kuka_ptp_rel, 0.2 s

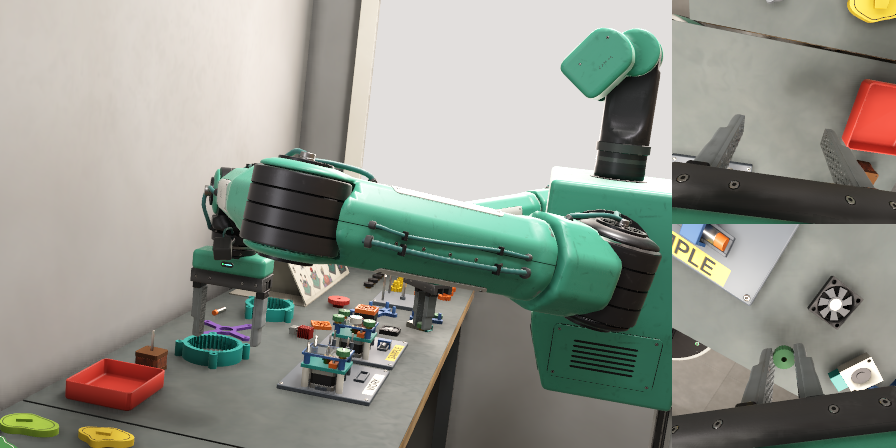R joints 82 92 -94 133 -98 80 -3, 364 -423 38, 0 1 -100, 70 -71 -1, 21. L joints 101 38 -101 103 97 -84 -27, 578 160 128, 0 1 -100, 100 0 0, 80. Torso joints 555. Base. Camera 156 1282 493, 23 -96 -15, -96 -25 10

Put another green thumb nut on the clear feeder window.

R: PTP_REL {A1 3.14, A2 -1.01, A3 5.05, A4 1.46, A5 4.97, A6 6.20, A7 -3.27}
R: GRIP(17.3)
L: PTP_REL {A1 -0.03, A2 -0.03, A3 -0.01, A4 -0.08, A5 0.01, A6 0.00, A7 -0.05}
